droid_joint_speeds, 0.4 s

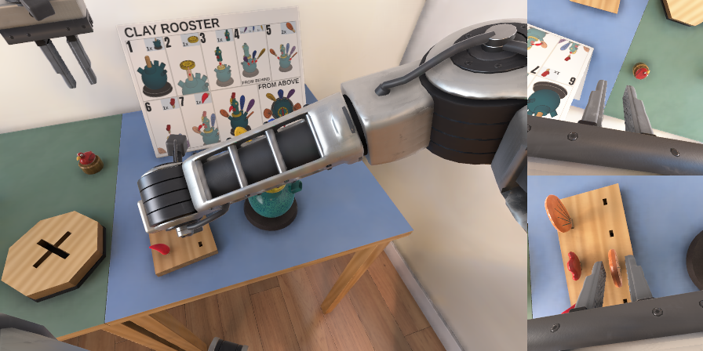R joints 92 -20 -113 91 -122 61 -91, 335 212 61, 40 30 -86, 60 -80 0, 26. L joints 128 65 -125 86 -75 91 53, 450 425 233, 0 0 -100, -60 80 0, 22. Torso joints 362. Base. Head 13 50. Camera 115 18 470, 62 15 -77, 23 -97 0

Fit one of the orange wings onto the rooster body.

[0.00, 0.00, 0.00, 0.00, 0.00, 0.00, 0.00, 1.00, 0.00, 0.00, 0.00, 0.00, 0.00, 0.00, 0.00, 0.80, -0.002, 0.000, 0.000, 0.000, 0.00, 0.00]
